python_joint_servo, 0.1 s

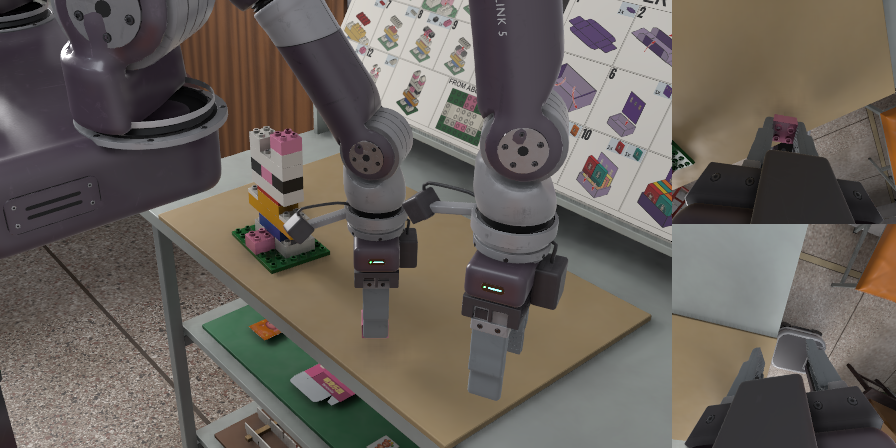R joints 52 27 41 102 0 10 12, 252 -438 160, -1 1 -100, -90 -44 0, 60. L joints -59 59 45 40 0 34 19, 302 -213 56, 0 -1 -100, -64 -77 0, 30. Torso joints 833. Base. Camera -222 -811 639, 53 68 -50, 79 -62 -1
right.servo_j([0.912, 0.470, 0.717, 1.780, -0.008, 0.181, 0.215])
right.gripper.move(0.060)
left.servo_j([-1.029, 1.037, 0.792, 0.704, 0.001, 0.598, 0.336])
left.gripper.move(0.030)
torso.move(0.833)
base.move(0.000, 0.000, 0.000)

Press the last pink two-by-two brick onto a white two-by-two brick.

right.servo_j([0.911, 0.466, 0.724, 1.777, -0.009, 0.181, 0.216])
left.servo_j([-1.008, 0.809, 0.910, 0.843, -0.002, 0.577, 0.385])
left.gripper.move(0.000)
